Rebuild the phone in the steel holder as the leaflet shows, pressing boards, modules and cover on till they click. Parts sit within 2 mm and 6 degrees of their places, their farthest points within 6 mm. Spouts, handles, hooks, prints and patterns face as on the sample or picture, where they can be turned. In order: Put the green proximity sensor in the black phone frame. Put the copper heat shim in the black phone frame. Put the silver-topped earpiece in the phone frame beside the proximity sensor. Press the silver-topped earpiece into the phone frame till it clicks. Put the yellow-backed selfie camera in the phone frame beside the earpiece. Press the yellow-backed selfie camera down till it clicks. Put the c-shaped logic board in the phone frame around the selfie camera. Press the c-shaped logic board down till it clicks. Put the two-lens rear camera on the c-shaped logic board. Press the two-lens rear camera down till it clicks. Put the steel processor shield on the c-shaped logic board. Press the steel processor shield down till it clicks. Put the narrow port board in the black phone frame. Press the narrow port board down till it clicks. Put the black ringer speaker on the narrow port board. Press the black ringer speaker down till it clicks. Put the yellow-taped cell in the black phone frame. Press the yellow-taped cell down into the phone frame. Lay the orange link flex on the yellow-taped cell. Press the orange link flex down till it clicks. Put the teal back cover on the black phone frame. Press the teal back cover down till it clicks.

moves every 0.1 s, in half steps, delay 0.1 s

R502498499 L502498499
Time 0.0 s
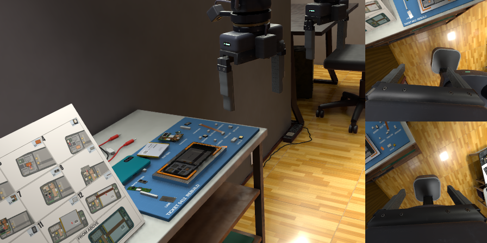C523 R582577518500600500583500556110e656504498 L522572434500600500583500556110e578500381

B504500500
B515500500
B530500500
B545500500
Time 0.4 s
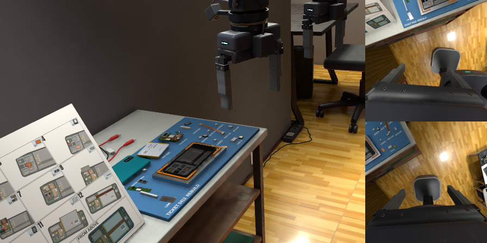C523 R579576522500600500583500556110e653504503 L519572438500600500583500556110e575500386

B555500499
B559500499
B561500499
B558500500
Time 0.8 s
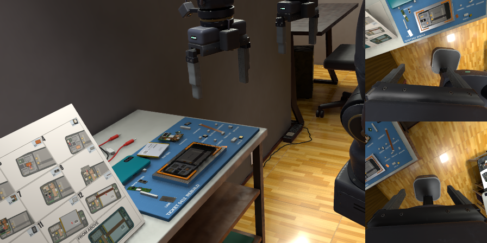C523 R565577543500600500583500556110e639504523 L505572459500600500583500556110e561500406

B550500500
R505498497 L505498497 B538500500
B524500500
hold
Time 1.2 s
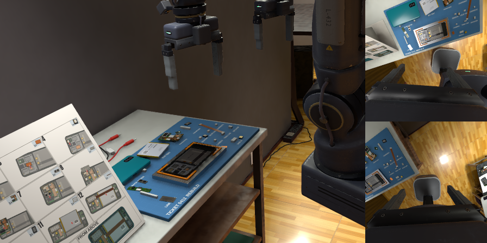C523 R556577557500600500583500556110e631504537 L495572473501600500583500556110e552500419

hold
hold
hold
hold
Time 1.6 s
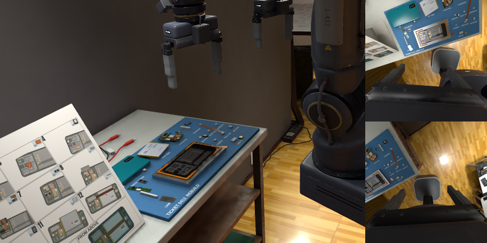C523 R556577556500600500583500556110e630504537 L496572473500600500583500556110e552500420

hold
hold
R512498504 L502506511500494500460
R523498512 L498518527500486500460
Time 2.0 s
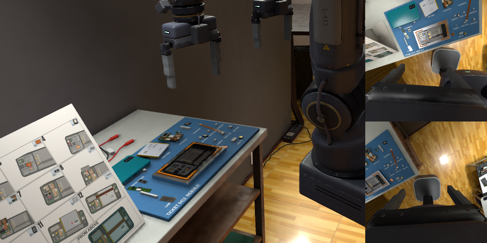C523 R556577557500600500583500556110e631504537 L495572474500600500582500557110e551500420

R542500526 L492536552500476500460
R560500536 L489550570500466500500
R574498544 L486560581501460502460
R580498547 L486562585501456502460
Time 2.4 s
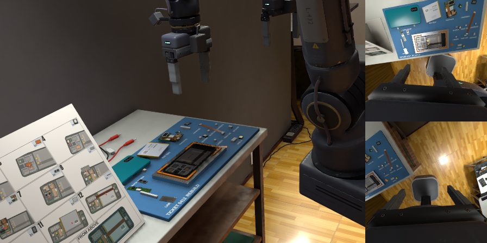C523 R567577564500600500583500556110e639502537 L493582487501600500567500574067e541500430

R583498548 L486564588501456502460
R583498548 L485564591501454502465
R576498545 L484564589501456502500
R568500538 L483562588503456501500
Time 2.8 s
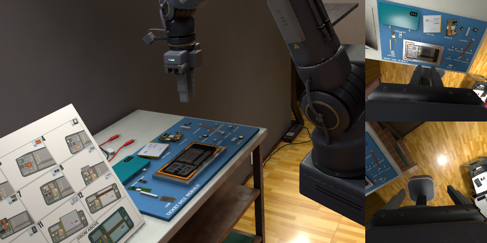C523 R583577574500600500583500556110e650501535 L489596506500600499540501592017e527503446

R550500528 L483564588503456501500
R531498516 L485562587501456502500
R516498507 L483564588500456500500
L484562585500456500500
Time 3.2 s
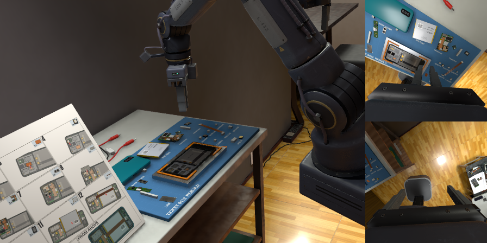C523 R591577579500600500583500556110e653501534 L486610524501600499509501600017e518511466

L485562587501456502500
L485562587501456502500
L484564585503458501500
L486566577503460501500
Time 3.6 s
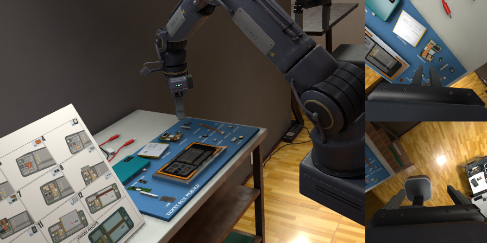C523 R591577579500600500583500556110e653501534 L482623543501600499478501598017e514523484

L489560558501470502500
L492544537501482502500
L496524516503490501500
L500506504
